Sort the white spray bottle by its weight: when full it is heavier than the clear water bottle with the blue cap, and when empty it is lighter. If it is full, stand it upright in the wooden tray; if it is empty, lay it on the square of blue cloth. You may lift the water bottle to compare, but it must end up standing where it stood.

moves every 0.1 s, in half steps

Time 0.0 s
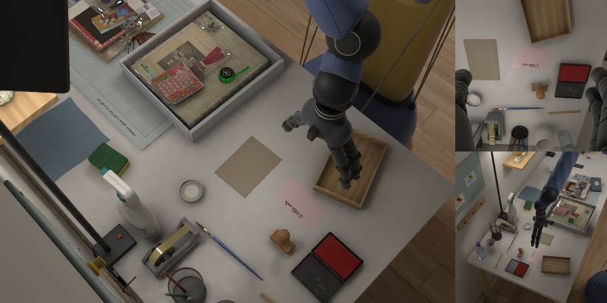C564 R541761378500600500570500428152t500408677i515590678m485590678e498614463

R501498502t500501500i500499500m500499500
R487498499496502505500t500509500i500491500m500491500
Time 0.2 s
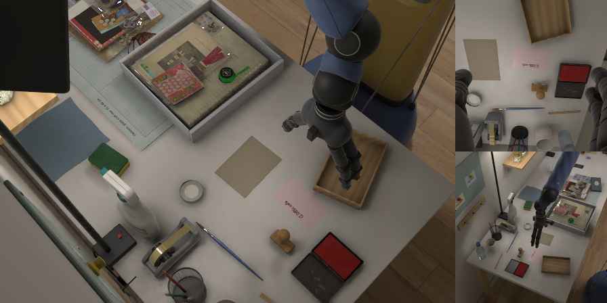C564 R541761378500600500570500428152t500409677i515589678m485589678e498614463

R466500497492504513500t500512500i500488500m500488500e497500502
R446502496488506521500t500511499i500489499m500489499e484510501
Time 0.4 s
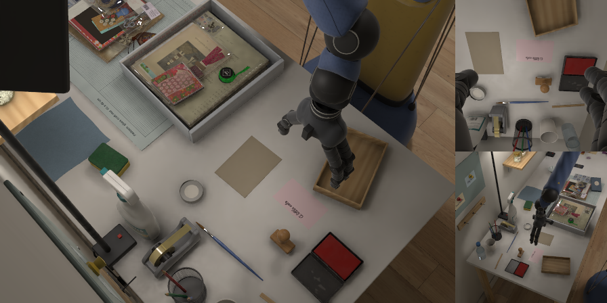C564 R536761377494600496568501427139t500418677i515580679m485580679e498614464

R431504494482508527500t500508499i500490499m500490499e488508501
R421506494480510531500t500507500i500489500m500489500e487512499
